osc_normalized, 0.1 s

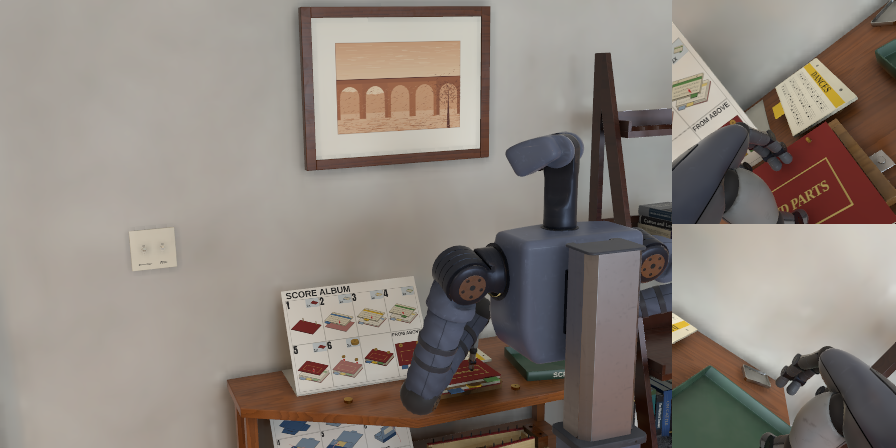R 454 -281 132, 53 -2 -85, 85 -4 53, 50, tips 15 14 125, 24 79 125, 6 79 126, -10 40 66, -22 39 59. L 444 30 81, 6 -4 -100, -100 -4 -5, 50, tips 15 -14 125, 24 -79 126, 6 -80 126, -10 -40 66, -21 -40 59. Base. Camera -1315 901 886, 94 -27 -20, -28 -96 -3

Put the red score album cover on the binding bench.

[0.000, 0.000, 0.000, 0.000, 0.000, 0.000, -0.05, 0.000, 0.000, 0.000, 0.000, 0.000, 0.000, 0.000, 0.000, 0.000, 0.000, 0.000, 0.000, 0.000, 0.000, 0.000, -0.002, -0.020, -0.001, 0.001, -0.006, -0.004, -0.04, 0.000, 0.000, 0.000, 0.000, 0.000, 0.000, 0.000, 0.000, 0.000, 0.000, 0.000, 0.000, 0.000, 0.000, 0.000, 0.000, 0.000, 0.000]
